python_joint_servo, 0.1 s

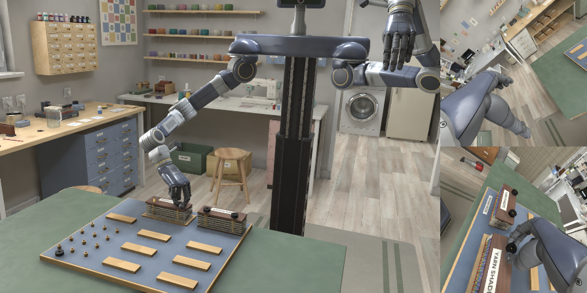R joints 55 55 -79 57 92 -70 -81, 521 -276 914, 0 0 -100, 28 96 0, 17, tips 15 30 124, 24 62 125, 6 63 125, -10 40 63, -21 39 56. L joints 60 100 -33 91 80 -115 26, 444 323 1412, 0 0 -100, -100 0 0, 96, tips 15 12 123, 21 -106 124, 4 -106 125, -13 -107 122, -28 -104 102. Torso joints 717. Base. Camera 1597 274 1482, -90 -34 -29, -36 93 3
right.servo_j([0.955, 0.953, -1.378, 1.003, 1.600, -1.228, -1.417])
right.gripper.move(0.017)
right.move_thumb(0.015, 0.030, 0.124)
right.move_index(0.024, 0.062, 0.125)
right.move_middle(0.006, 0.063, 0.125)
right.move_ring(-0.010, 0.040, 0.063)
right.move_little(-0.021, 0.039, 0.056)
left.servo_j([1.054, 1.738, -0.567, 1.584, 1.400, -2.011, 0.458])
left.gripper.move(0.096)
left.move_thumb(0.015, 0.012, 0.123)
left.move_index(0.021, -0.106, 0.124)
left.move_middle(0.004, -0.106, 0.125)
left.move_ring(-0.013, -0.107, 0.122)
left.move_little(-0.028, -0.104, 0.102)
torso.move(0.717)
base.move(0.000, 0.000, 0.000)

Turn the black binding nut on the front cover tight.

right.servo_j([1.108, 0.890, -1.460, 1.213, 1.433, -1.021, -1.002])
right.gripper.move(0.002)
right.move_thumb(0.016, 0.037, 0.122)
right.move_index(0.023, 0.058, 0.124)
right.move_middle(0.006, 0.058, 0.124)
right.move_ring(-0.010, 0.041, 0.061)
right.move_little(-0.020, 0.040, 0.055)
left.servo_j([1.054, 1.737, -0.567, 1.586, 1.400, -2.011, 0.459])
